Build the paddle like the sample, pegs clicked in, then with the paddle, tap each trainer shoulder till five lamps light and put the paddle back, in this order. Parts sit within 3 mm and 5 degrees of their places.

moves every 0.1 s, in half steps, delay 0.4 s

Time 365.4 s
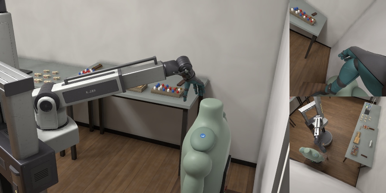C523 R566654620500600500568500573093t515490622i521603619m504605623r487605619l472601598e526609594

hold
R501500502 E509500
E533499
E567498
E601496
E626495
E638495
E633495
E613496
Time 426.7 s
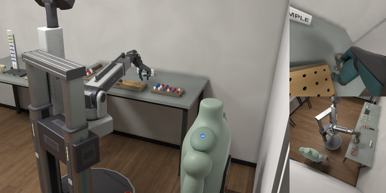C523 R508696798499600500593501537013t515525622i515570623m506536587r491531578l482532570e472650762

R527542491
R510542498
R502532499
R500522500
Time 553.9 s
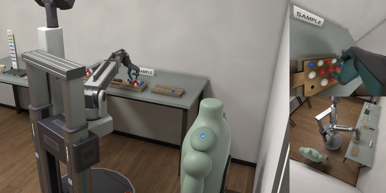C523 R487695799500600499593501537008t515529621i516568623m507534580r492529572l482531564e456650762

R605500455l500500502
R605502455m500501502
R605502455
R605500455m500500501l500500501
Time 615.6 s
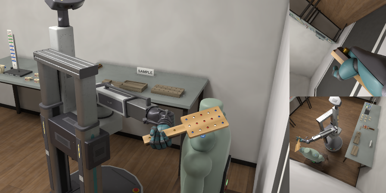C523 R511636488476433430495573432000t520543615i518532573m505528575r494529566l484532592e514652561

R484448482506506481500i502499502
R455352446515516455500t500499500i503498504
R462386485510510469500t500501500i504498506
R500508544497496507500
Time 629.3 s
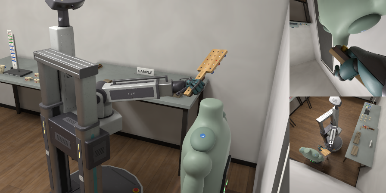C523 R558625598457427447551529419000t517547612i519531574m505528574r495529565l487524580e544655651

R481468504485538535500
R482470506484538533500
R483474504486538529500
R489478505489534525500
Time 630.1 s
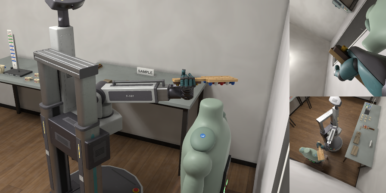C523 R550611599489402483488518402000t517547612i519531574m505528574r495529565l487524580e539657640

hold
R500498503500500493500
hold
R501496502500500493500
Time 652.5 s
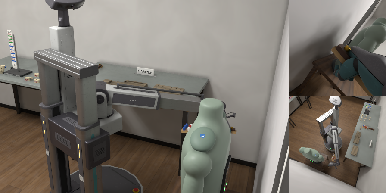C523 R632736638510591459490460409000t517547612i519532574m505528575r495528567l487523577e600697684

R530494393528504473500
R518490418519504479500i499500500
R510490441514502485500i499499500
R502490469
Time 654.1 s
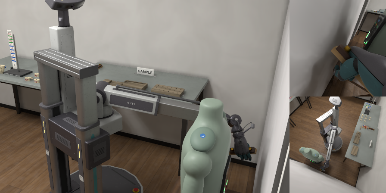C523 R651742602545589494475505403000t517546612i519531574m505528574r494528566l487524578e608693637

R439492587466484539500
R439460583466482542500
R440432574470478544500
R441406562476476549500
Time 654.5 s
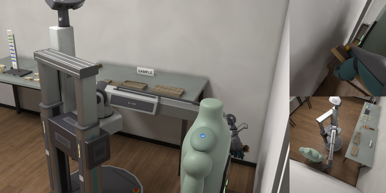C523 R643747613532593481481487403000t517546612i519531574m505528574r494528567l487524578e605699649

R440392550480478551500
R439382536483480552500
R440378526484480553500
R436378514488480555500
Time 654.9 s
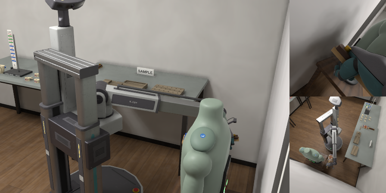C523 R630738628511592462502462408000t517546612i519531574m505528574r494528567l487524578e597700670

R434380507488482555500i501500500
R433382496488484555500
R432386487488484555500
R432390477486486556500
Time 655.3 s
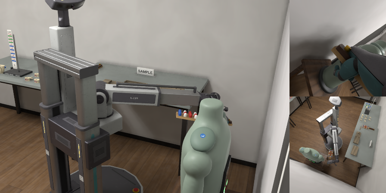C523 R616714635487585450530455416000t517546612i519531574m505528574r494528567l487523578e588683679

R432396470486488556500l502499496
R433402461484490558500i499500500l502499495
R434404456482492557500
R436408452481494556500
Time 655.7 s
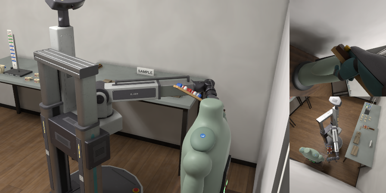C523 R601689633464571440555464425000t517547612i520532574m505528574r495528567l487523577e578664680

R439412448479498554500
R441416444478502555500
R445418446477504553500l502499496
R446420448477506553500i501499500l502499495
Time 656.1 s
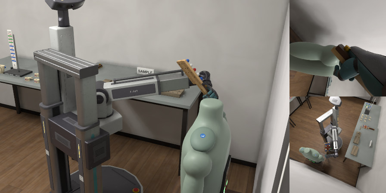C523 R587668624446546430571481433000t517547612i519532574m505528574r495528566l487522574e569652676

R448424451477508553500i501498499
R451426451477510551500
R454428456479514549500i500498499
R457430460479516549500i499498500
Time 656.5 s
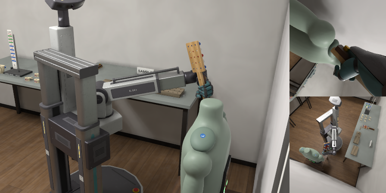C523 R574650612434511426575497433000t517547612i519532574m505528574r495528565l487522572e562646668

R460432465479518549500
R462436471479520547500
R464438474479522547500
R467440477481524546500
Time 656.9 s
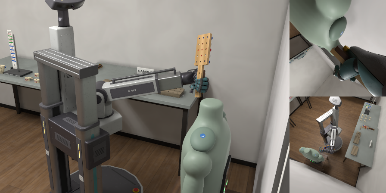C523 R564633602431474433567512427000t517546612i520531573m505528574r495528565l487521571e557644659

R471442479482526544500
R474446484484528543500
R477448489483528542500
R481452491483530542500
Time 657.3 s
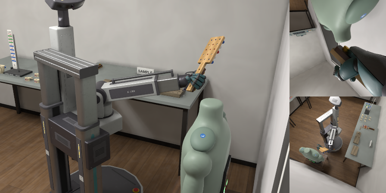C523 R555617595438438452546520414000t517546613i519530574m505528574r495528564l487521570e551645647

R484456492483530542500
R487458495483532539500
R489460498485534538500
R492464499485536538500
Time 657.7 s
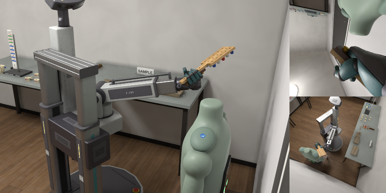C523 R551607593452417470524520405000t517546613i519530574m505528574r495528564l487521570e548645641

R496468501485534535500
R497474500486532529500
R498480501489528525500
R500484503491522519500
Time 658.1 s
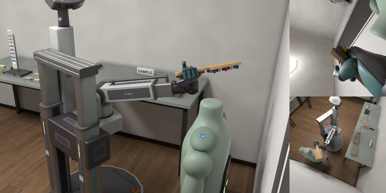C523 R549598592475404490496511401000t517546613i519530574m505528574r495528564l487521570e544647633

R501488504494514512500
hold
R501496502499502498500
hold
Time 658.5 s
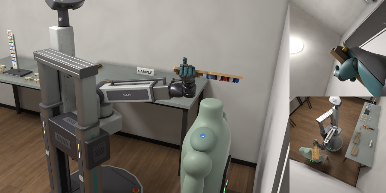C523 R550593592497400503473498404000t517546613i519530574m505528574r495528564l487521570e540648626

hold
R501498504499500496500
R501498504498500494500
R496534498501500494500
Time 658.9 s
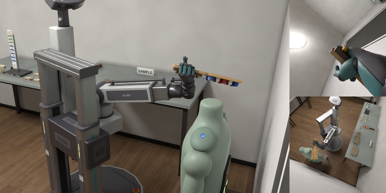C523 R550593592502400505469494405000t517546613i519530574m505528574r495528564l487521570e539649624

R490600485504500495500
R497668475502504520500
R516712464497514566500
R514630478497510551500
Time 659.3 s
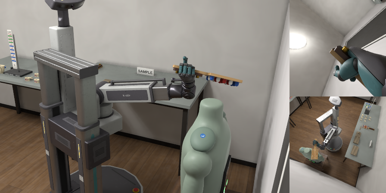C523 R550593592501400506469494405000t517546613i519530574m505528574r495528564l487521570e539649624

R493448510501496474500
R492328527503490442500t500500501i500502500r500500491l503495487
R498302528502492462500t500503499i500503500l502498493
R499386513t500504498i500504499
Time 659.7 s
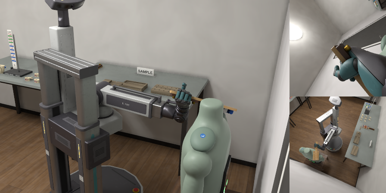C523 R551628586526404505466486407000t517546613i519530573m506528575r495528570l486525579e531675620

R494524492r499500497
R502642472499506526500i500500499l502500499
R518706463494514571500i500497499
R515626480494510553500
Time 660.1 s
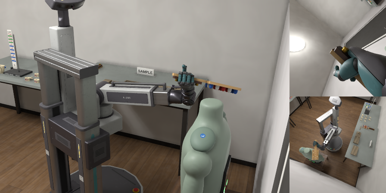C523 R549599590498400504469497405000t517546613i519533574m505528574r495528565l487521570e539656623

R494446512501496474500
R494328529507490441500t500499500i500498500l503495487
R498302531505494462500t500502499i500498501l503498494
R499386516t500504498r499500498
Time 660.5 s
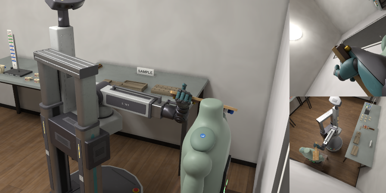C523 R551628585527404505467486407000t517547612i519532573m505528575r494528571l486525579e531675619

R495522493i499499499
R503640473496504525500i499500499l502500498
R519704464490512569500i499500498
R515626480493510552500
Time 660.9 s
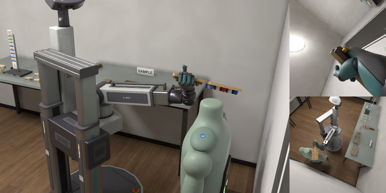C523 R549598589499400503469498405000t517546612i519531574m505528574r494528565l486521571e539656622

R493448510504496475500
R492328530507490441500t500501500i501500501l503495488
R498304538505494462500t500503499l503498494
R500354532i502500501
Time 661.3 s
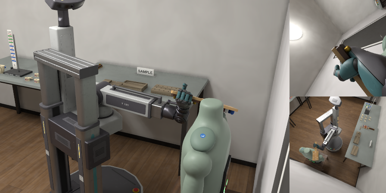C523 R551627583526404506467485407000t517547611i519531573m505528574r494528571l485524578e531675617

R501426519
R501474509i501499499
R501492504499500498500i499499498
hold
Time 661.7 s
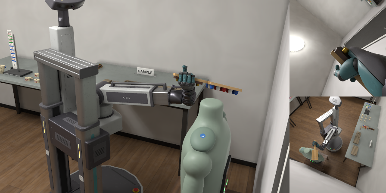C523 R550598588499400503469498405000t517547612i519532574m505528574r494528566l486521571e539655621

hold
hold
R500506503503494490500
R498518501504486482500
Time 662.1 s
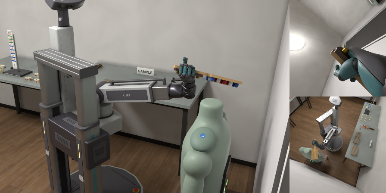C523 R550593590500400503469497405000t517547611i520532574m505528574r494528565l486521571e539648623

R497530502507478475500
R497540502510472469500
R496556505512466462500
R496564505513464456500
R496568505514464454500
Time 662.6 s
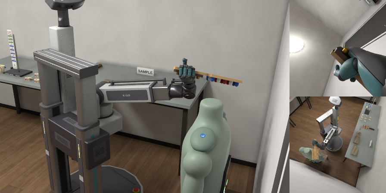C523 R549595589495400501473500404000t517547611i520532574m505528574r494528565l486521571e540649624

R499572506512466452500
R501576509514468451500
R501580512516470450500
R503582515515472448500
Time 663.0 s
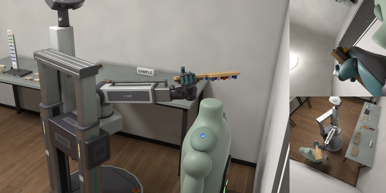C523 R548606589473404490497511401000t517547611i520532574m505528574r494528565l486521571e542654630

R506584518515474445500
R508588521515478445500
R511590526517480444500
R514594530517480444500
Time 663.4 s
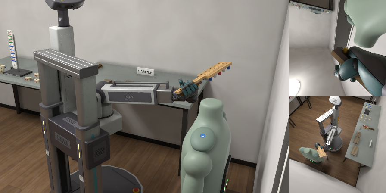C523 R547623590449418473525517405000t517547611i520532574m505528574r494528565l486521571e544660637

R516594533516482442500
R518594539514486441500
R521594544514488441500
R526594548514490441500
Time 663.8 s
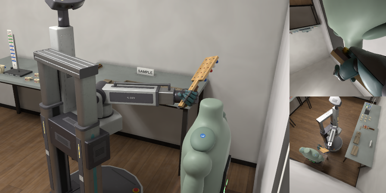C523 R547643593430444456546512412000t517547611i520532574m505528574r494528565l486521571e547666645

R531594551513492442500
R537592555512496440500
R542590559512498440500
R548586561510498441500
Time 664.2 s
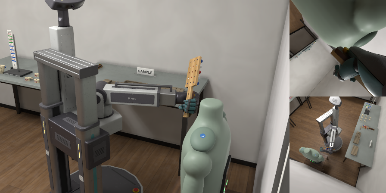C523 R551665600420478443558498419000t517547611i520532574m505528574r494528566l486521571e550672654

R554584562507498441500
R563580561507500441500
R571576562506500442500
R580570561504500440500
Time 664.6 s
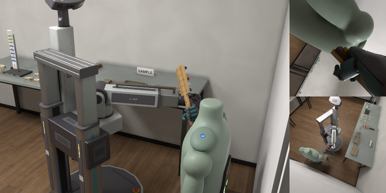C523 R558686611422515439558479421000t517547611i520532574m505528574r494528566l486521571e555678664

R589566560503500442500
R597564557503500442500i499500500l503500497
R603562552503498442500
R608558546504498440500i499500500
